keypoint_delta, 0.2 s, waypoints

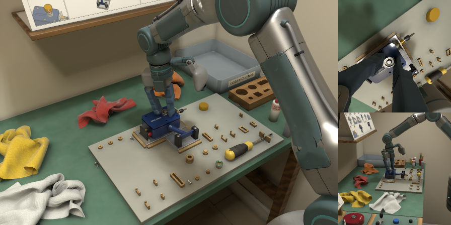R 4 601 800, 17 98 -5, 95 -17 -26, 26. Base. Camera 695, 0 60 80, 100 0 0

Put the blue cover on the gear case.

R499502500505499500497501502 B500500500
